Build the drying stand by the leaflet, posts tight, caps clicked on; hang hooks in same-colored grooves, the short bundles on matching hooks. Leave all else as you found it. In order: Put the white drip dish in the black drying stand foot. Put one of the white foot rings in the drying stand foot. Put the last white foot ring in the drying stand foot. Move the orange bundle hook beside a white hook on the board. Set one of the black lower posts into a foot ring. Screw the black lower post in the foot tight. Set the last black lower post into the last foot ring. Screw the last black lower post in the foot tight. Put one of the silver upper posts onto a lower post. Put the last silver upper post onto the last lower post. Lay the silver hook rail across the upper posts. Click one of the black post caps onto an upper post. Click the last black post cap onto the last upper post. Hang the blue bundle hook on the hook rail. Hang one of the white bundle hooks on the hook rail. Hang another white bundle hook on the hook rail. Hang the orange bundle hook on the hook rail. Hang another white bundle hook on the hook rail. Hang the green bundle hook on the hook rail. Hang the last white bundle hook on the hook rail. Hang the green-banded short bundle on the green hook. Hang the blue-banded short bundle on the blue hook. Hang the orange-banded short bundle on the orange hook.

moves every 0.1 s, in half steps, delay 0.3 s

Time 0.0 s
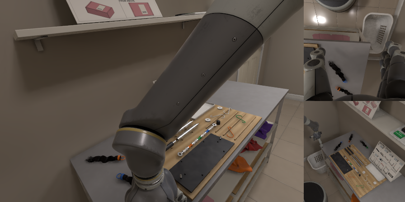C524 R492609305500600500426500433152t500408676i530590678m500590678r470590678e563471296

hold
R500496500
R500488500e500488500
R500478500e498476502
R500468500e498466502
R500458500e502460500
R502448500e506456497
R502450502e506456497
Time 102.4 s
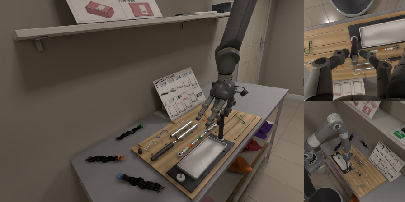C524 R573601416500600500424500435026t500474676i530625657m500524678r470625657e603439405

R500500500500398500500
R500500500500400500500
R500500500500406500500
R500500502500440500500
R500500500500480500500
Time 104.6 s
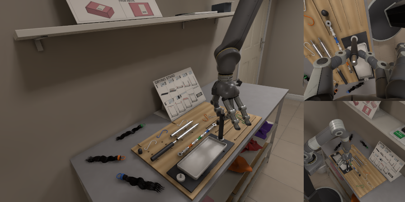C524 R573601416500600500536500407016t500479676i530610669m500518678r470610669e613442410

R500498500500580500500
R500498500500594500500
R500498500500600500500
R500498500500602500500
R500498500500602500500
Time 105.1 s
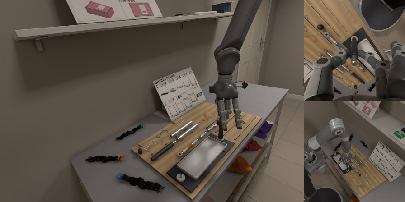C524 R573601416500600499483499402016t500479676i530600675m500519678r470600675e609441408

R500498500500602498500
R500498500500602498500
R500498500500602500500
R500498500500602500500
R502498500500602500500
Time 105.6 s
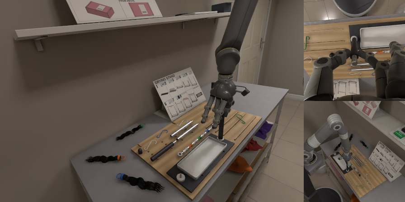C524 R573601416500600499408500461016t500479676i530599675m500519678r470599675e600438403

R502498500500602498500
R502498500500602498500
R502498500500602500500
R502498500500600500500
R502498500500600500500e485498490
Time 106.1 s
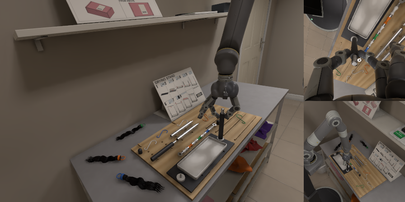C524 R573602416500600500423500564016t500479676i530599675m500519678r470599675e592437398

R502498500500602500500
R502498500500602500500
R502498498500600500500
R502498498500600500500
R502498498498602500500
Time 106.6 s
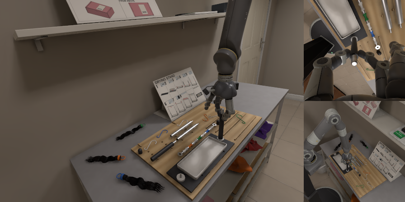C524 R573602416500600500512500599016t500479676i530599675m500518678r470599675e587437395

R502498498498602500500
R500498498500602500500
R500498498500600498500
R500498498500600500500e476502485
R500498498500602500500
